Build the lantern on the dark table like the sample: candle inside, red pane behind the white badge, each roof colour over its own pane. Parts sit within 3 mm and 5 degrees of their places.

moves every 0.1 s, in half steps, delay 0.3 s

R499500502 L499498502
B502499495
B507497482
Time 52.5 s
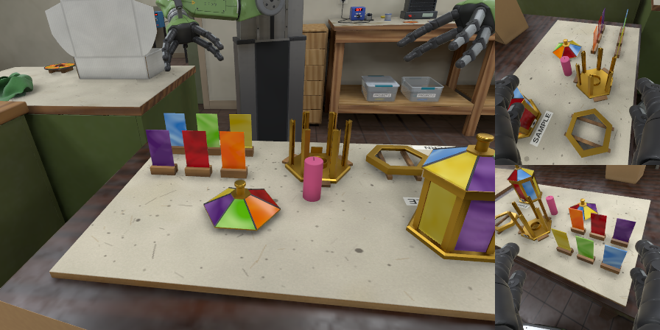C528 R462539477532550420406509468126t518426647i518574647m482574647r482426647e516509549 L588531416418553480483511598126t518574647i518426647m482426647r482574647e606487498

B513493464
B519490449
B523487439
B525486434
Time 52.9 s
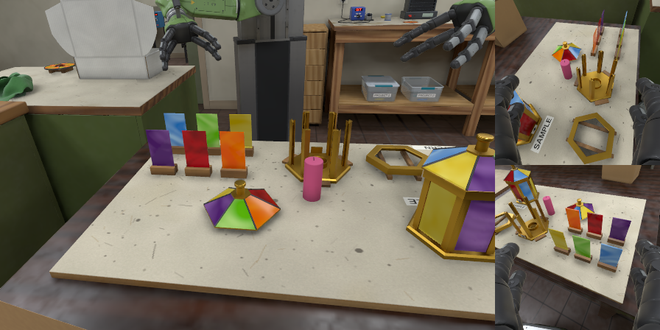C528 R459539478529550419405508471126t518426647i518574647m482574647r482426647e515509548 L583530412417553483486511598126t518574647i518426647m482426647r482574647e605487494

B525487434
B522488441
R502496510 B517491452
B511494468
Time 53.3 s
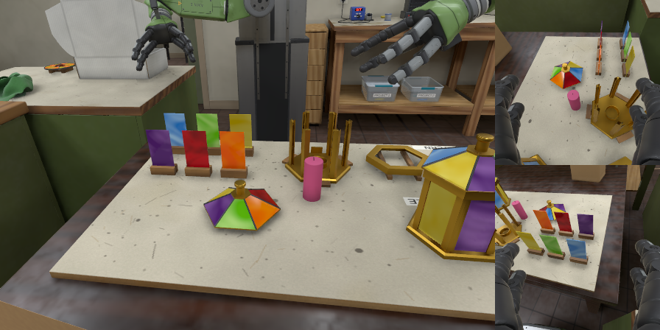C528 R439540480514551415401509489126t518426647i518574647m482574647r482426647e508509540 L549531393416554498504510599126t518574647i518426647m482426647r482574647e587487472

B505497485
hold
hold
L503498503
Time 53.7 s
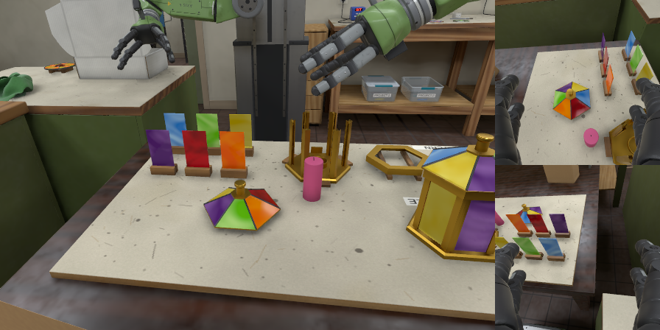C528 R426540485503550414400509501126t518426647i518574647m482574647r482426647e502509534 L524531384416554509517510598126t518574647i518426647m482426647r482574647e570487456

hold
hold
hold
hold
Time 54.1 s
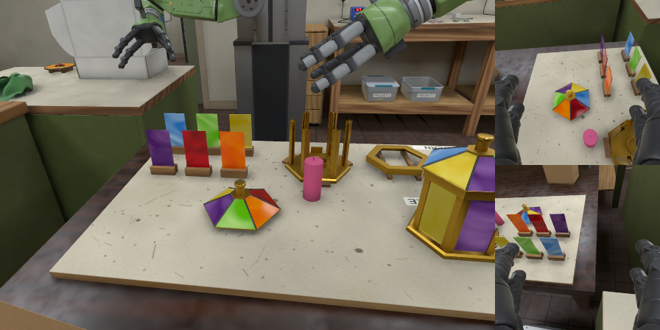C528 R427539485503550414400509501126t518426647i518574647m482574647r482426647e501509534 L525530385416553509517511598126t518574647i518426647m482426647r482574647e569487456

hold
hold
hold
L508490509500494500500t500495500i500505500m500505500r500495500
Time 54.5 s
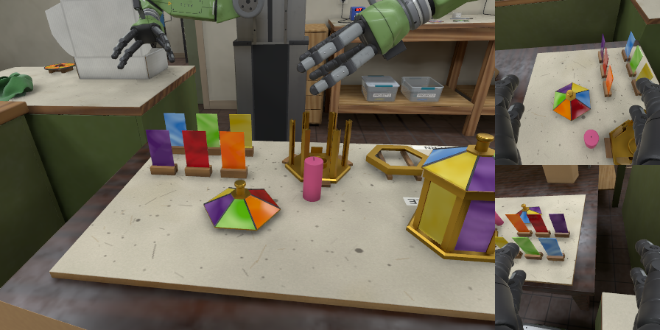C528 R427539485503550414400509501126t518426647i518574647m482574647r482426647e501509535 L524531385416554509517510598126t518574647i518426647m482426647r482574647e569487456

L514486515501486498500t500492500i500508500m500508500r500492500
L517496517505474497500t500490500i500509500m500509500r500491500
L514514520505464497500t500495502i500509503m500509503r500491503
L508528518507456495500t500502500i500501500m500501500r500499500
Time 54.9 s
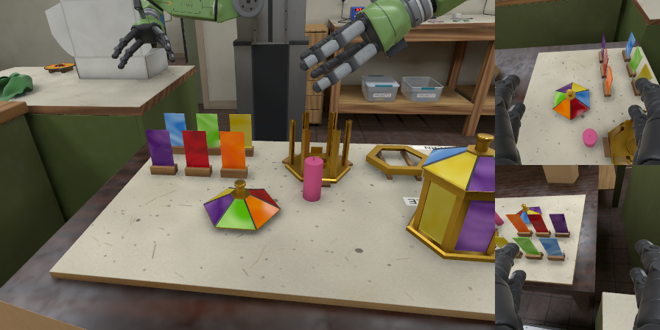C528 R427539485503550414400509501126t518426647i518574647m482574647r482426647e501509534 L526530386416554506514510599126t518571647i518429647m482429647r482571647e570488457

L504536514507450495500t500498499i500504499m500504499r500496499
L498538509508448497500t500492498i500507498m500507498r500493498
L496540507508450497500t500489499i500509499m500509499r500491499
L496540505507450495500t500490500i500511500m500511500r500489500
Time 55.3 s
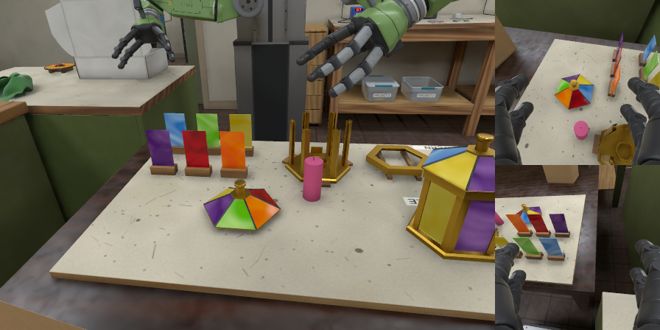C528 R427539485503550414400509501126t518426647i518574647m482574647r482426647e501509534 L529534388419557485486505599113t518566648i518437648m482437648r482563648e569499472

L496540505508450494500t500492500i500512500m500512500r500488500
L495538503508448494500t500494500i500512500m500512500r500488500
L496540502507448495500t500494500i500512500m500512500r500488500
L496542502507450495500t500494500i500512500m500512500r500488500
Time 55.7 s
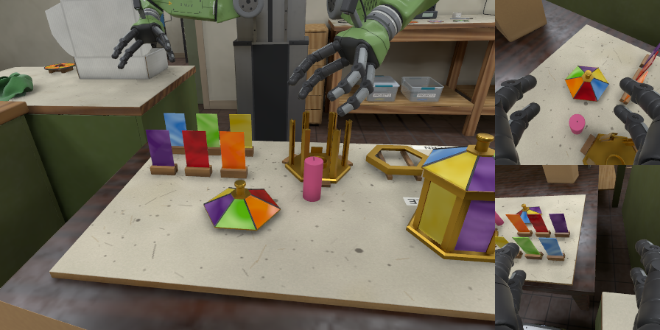C528 R427539485503550414400509501126t518426647i518574647m482574647r482426647e501509535 L529543388431561461451501587090t518554646i518448647m482448647r482552647e566509488

L496542502508450494500t500492500i500511500m500511500r500489500
L496540499508448494500t500492500i500505500m500505500r500495500
L497542497505448494500t500491500i500504500m500504500r500496500
L497544497505452494500t500498500i500505499m500505499r500495499
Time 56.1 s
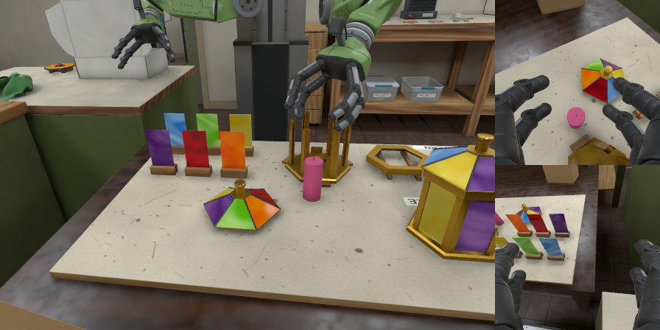C528 R427539485503550414400509501126t518426647i518574647m482574647r482426647e501509535 L528552388452566443422498563068t518546646i518462647m482462647r482538647e562513500

L497546500507460495500t500491499i500516497m500516497r500484497
L499538502503476497500t500498500i500501500m500501500r500499500
L502528501501490498500t500495500r500504501
L502514501
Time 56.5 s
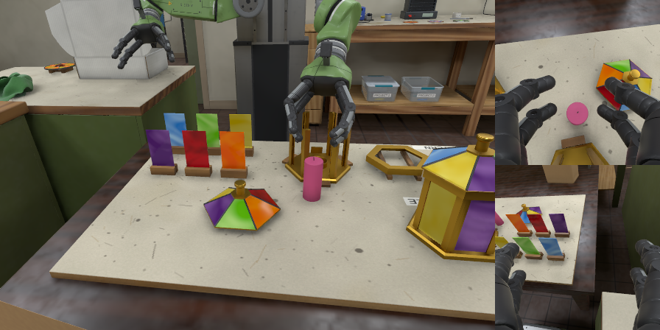C528 R427539485503550414400509501126t518426647i518574647m482574647r482426647e501509535 L528561387477571433405499532054t518538646i518468646m482468646r482531646e559514504

L500506503i500496501m500496501
Li500498500m500498500r500501500
hold
hold
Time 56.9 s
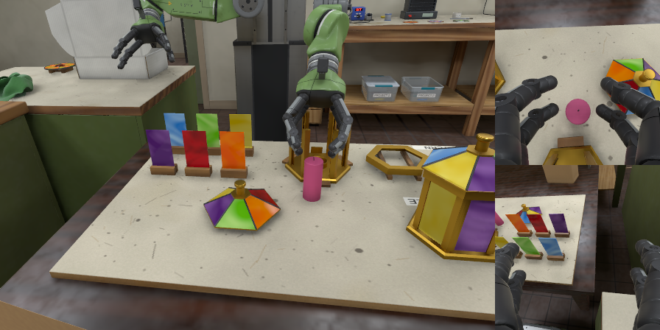C528 R427539485503550414400509501126t518426647i518574647m482574647r482426647e501509535 L529566386483572433403500524048t518533646i518469646m482469646r482532647e558514503

hold
L500496503
hold
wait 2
L499506502
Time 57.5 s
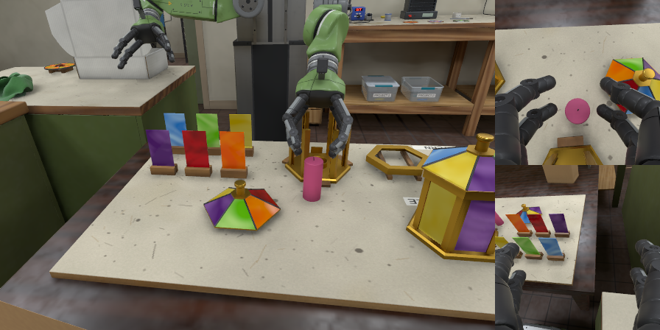C528 R427539485503550414400509501126t518426647i518574647m482574647r482426647e501509535 L528566387483572433403500524049t518533646i518468646m482468646r482532647e558514503

L498516499
L500520500
L500520500t500498500i500503500m500503500r500497500
L500516503t500497500i500504500m500504500r500495500
L500512503t500489498i500517496m500517496r500483496
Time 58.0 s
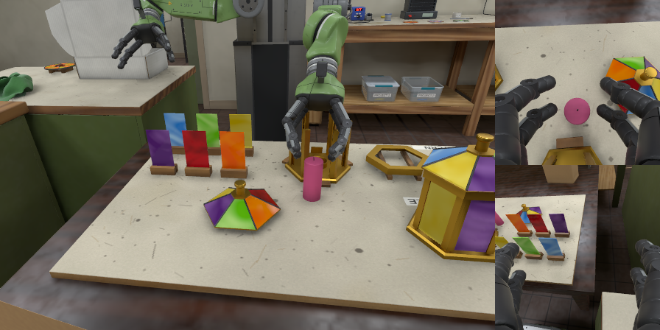C528 R427539485503550414400509501126t518426647i518574647m482574647r482426647e501509535 L528568386483572433403500524049t518533646i518468646m482468646r482532647e558514503

L500506503t500499500i500503500m500503500r500497500
Lt500501501i500498501m500498501r500503501
Lr500506501
Lt500496501i500502501m500499501r500501501
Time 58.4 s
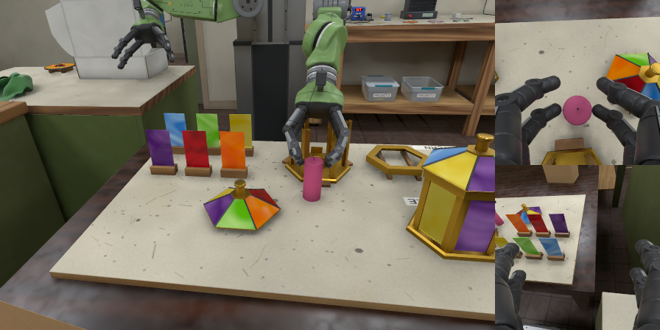C528 R427539485503550414400509501126t518426647i518574647m482574647r482426647e501509535 L528572386483572433403500524034t518526645i518477645m482476645r482524645e558515502

Lt500495500i500505500
Lt500494500r500499500
Lt500493498i500510497m500512497r500489497
Lt500498500i500501500m500503500r500497500
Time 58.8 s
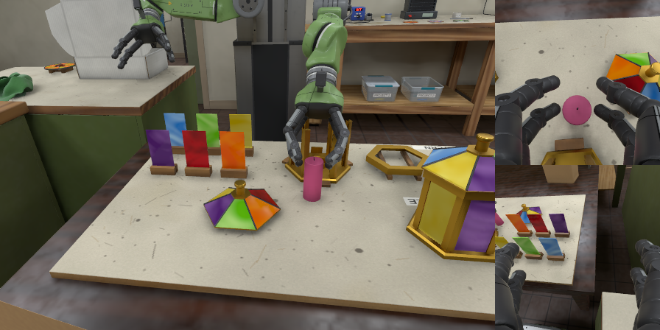C528 R427539485503550414400509501126t518426647i518574647m482574647r482426647e501509535 L528572386483572433403500524037t518527647i518474647m482472647r482528647e558515502

Lt500496499i500505499m500506499r500494499
Lt500502500i500496501m500502500r500498500
Lt500502500r500497500
hold
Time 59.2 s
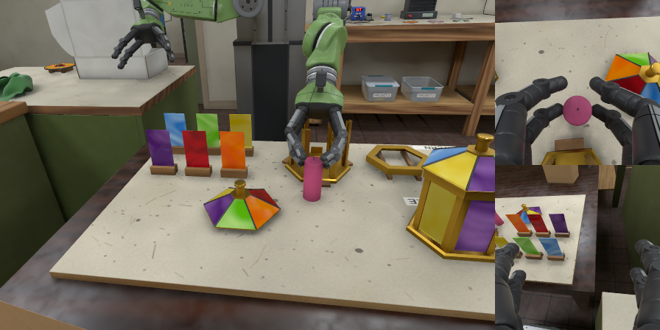C528 R427539485503550414400509501126t518426647i518574647m482574647r482426647e501509535 L528572386483572433403500524025t518521646i518480646m482475647r482525647e558515502

Lm500503500r500497500
Lr500496500
L500490503m500504499
L500476503r500496499
L500454503m500505499
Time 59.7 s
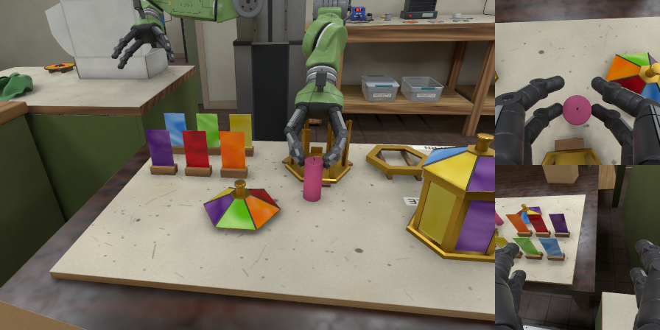C528 R427539485503550414400509501126t518426647i518574647m482574647r482426647e501509535 L528572386483572433403500524029t518523646i518477646m482475647r482524647e558515502

L502432504500498500500
L502412507500496500500m500505499r500495498
L503400515500494500500
L508400531500494500500m500506498
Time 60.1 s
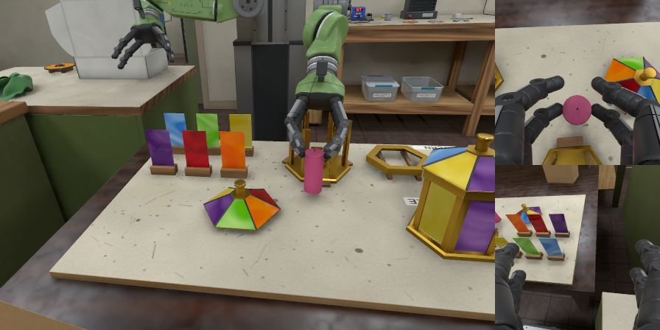C528 R427539485503550414400509501126t518426647i518574647m482574647r482426647e501509535 L528565387483572433403500524030t518523646i518477646m482476647r482524647e558514503

L515408547500494500500e507496532
L519430567500494500500r500495499e512502550
L525458585500494500500m500506499r500494499e518504571
L525482590500494500500
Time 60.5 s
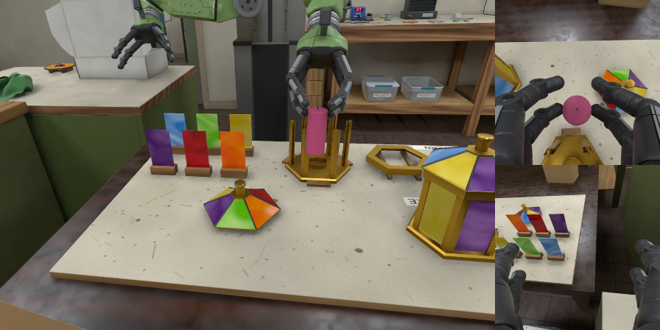C528 R427539485503550414400509501126t518426647i518574647m482574647r482426647e501509535 L530545391486572432402500520030t518523646i518477646m482476647r482524647e558512506

L525496585m500507498
L518504565500496500500m500507498
L513510543r500493498
L507512522
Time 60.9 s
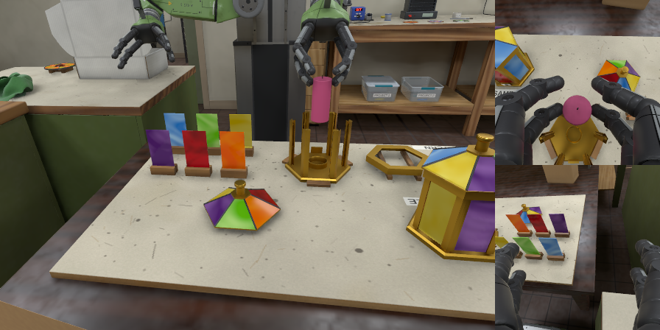C528 R427539485503550414400509501126t518426647i518574647m482574647r482426647e501509535 L535537408489572431401500516030t518523646i518477646m482476647r482524647e562513520

L503510508m500507498
L500508503
Lm500508498r500492498
hold
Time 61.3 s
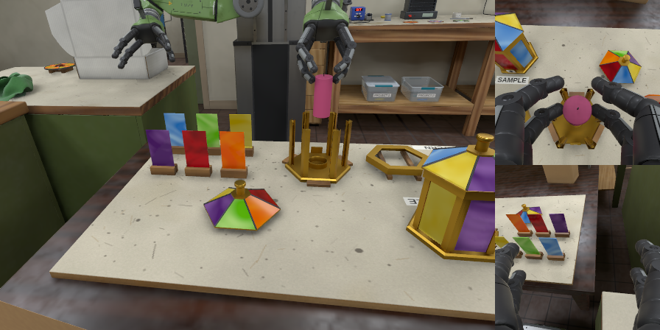C528 R427539485503550414400509501126t518426647i518574647m482574647r482426647e501509535 L537539416489572431401500515030t518523646i518477646m482476647r482524647e565512531

hold
hold
Lr500491497
hold
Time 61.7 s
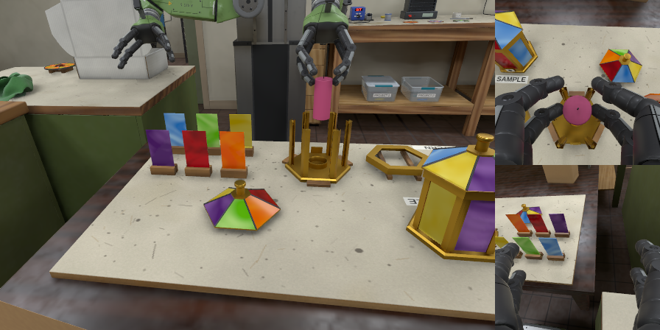C528 R427539485503550414400509501126t518426647i518574647m482574647r482426647e501509535 L537540416489572431401500515030t518523646i518477646m482476647r482524647e565512531

L500504500
L500512500m500509498
L499524502
L499538502
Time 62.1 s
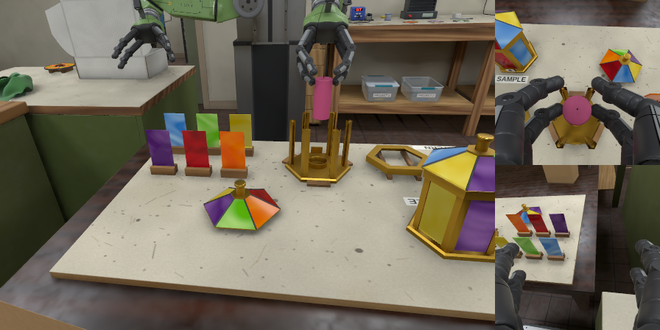C528 R427539485503550414400509501126t518426647i518574647m482574647r482426647e501509535 L537540416489572431401500515030t518523646i518477646m482476647r482523647e565512531

L499554502m500510497
L502568501r500491498
L502572501
L499566502m500510497
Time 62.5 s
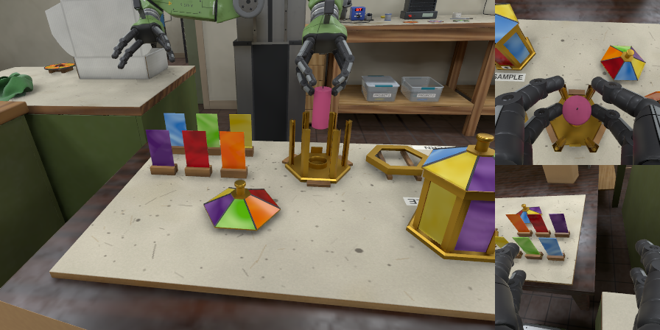C528 R427539485503550414400509501126t518426647i518574647m482574647r482426647e501509535 L537547416490572431401500515030t518523646i518477646m482476647r482523646e566513532

L499554502m500510497
L500538503
L500526503m500510497r500490497
L500520503m500511497
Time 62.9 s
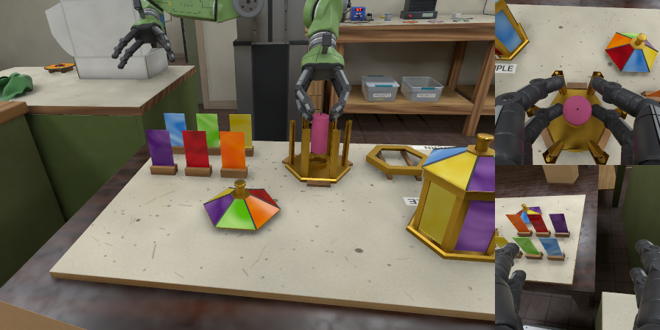C528 R427539485503550414400509501126t518426647i518574647m482574647r482426647e501509535 L537562416490572431401500515030t518523646i518477646m482476647r482524647e566515533

L502516501r500489497
L502516501
L500510500t500506500i500494500m500504497r500496498
Lt500508500i500492500m500501497r500499498
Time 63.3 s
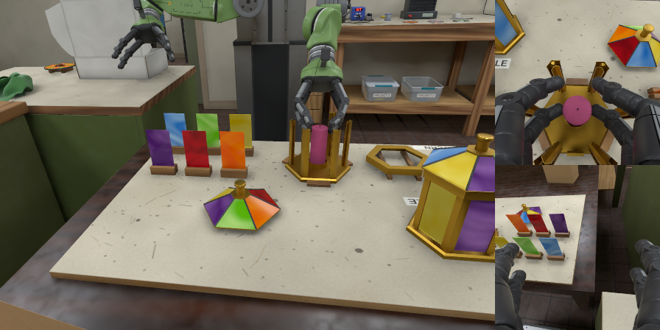C528 R427539485503550414400509501126t518426647i518574647m482574647r482426647e501509535 L537567416490572431401500515030t518523646i518477646m482477647r482524647e566515532

Lm500499498r500501498
Lm500498499r500502499
Lm500498500r500502500
L500500503m500497500r500503500
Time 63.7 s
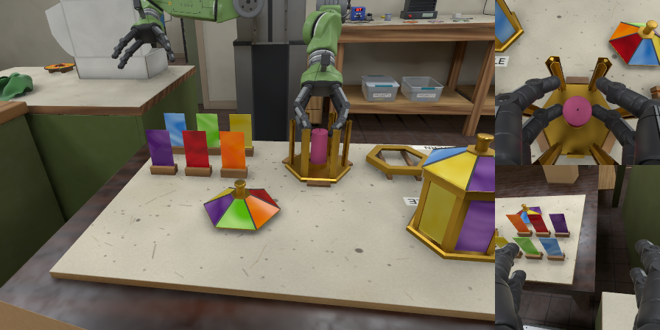C528 R427539485503550414400509501126t518426647i518574647m482574647r482426647e501509535 L537569416489572431401500515041t518529646i518472646m482476645r482525646e566516532

Lm500496501r500505501
Lm500496501
Lm500497501r500503501
Lm500498501
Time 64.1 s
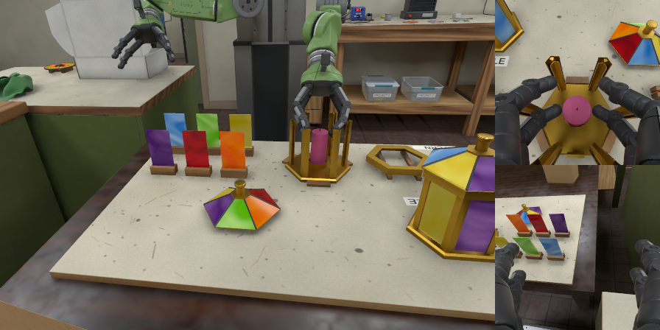C528 R427539485503550414400509501126t518426647i518574647m482574647r482426647e501509535 L537569416490572431401500515045t518531646i518469646m482473645r482527645e566516532

hold
L500490500
L500476500
L500460500
L500446503
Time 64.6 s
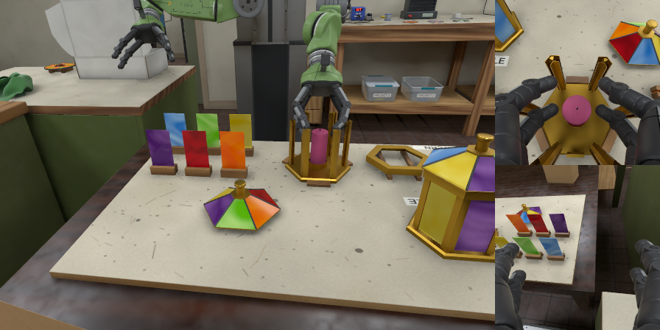C528 R427539485503550414400509501126t518426647i518574647m482574647r482426647e501509535 L537569416490572431401500515045t518531646i518469646m482469646r482531646e566516532

L492448501500506500500t500499500i500502500m500502500r500498500
L476462498500514500500t500492499i500511498m500512498r500489498
L461480496500526500500t500496500i500504500m500504500r500496500
L453492497499540502500t500493499i500510498m500510498r500490498
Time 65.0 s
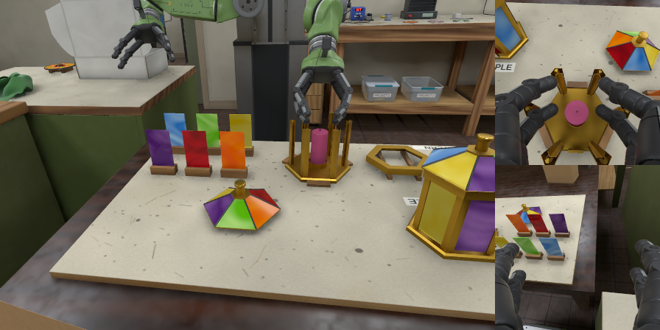C528 R427539485503550414400509501126t518426647i518574647m482574647r482426647e501509535 L537560416489572431401500515045t518531646i518469646m482469646r482531646e566515533

L450498497499550502500t500500501i500499501m500500501r500501501
L449500495499552502500t500497499i500505499m500505499r500495499
L449498495499552504500t500490497i500513496m500514496r500487496
L450498497499552504500t500499501i500499501m500499501r500501501
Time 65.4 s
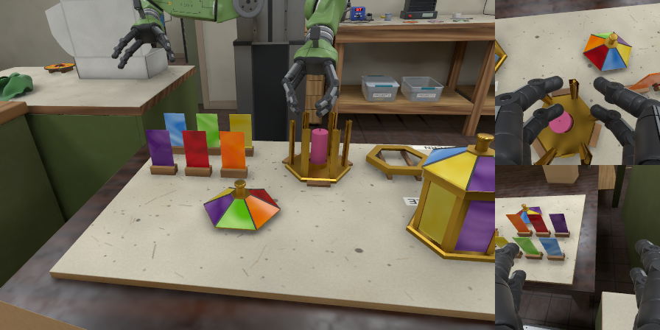C528 R427539485503550414400509501126t518426647i518574647m482574647r482426647e501509535 L528557415474571435407500537031t518524646i518477645m482477645r482522645e565514531

L451498495499554504500t500495500i500506499m500507499r500494499
L449500495499554502500t500503502i500496503m500496503r500504503
L450500497499552502500t500500501i500499501m500499501r500501501
L450500497500552503500t500493498i500508498m500509498r500492498
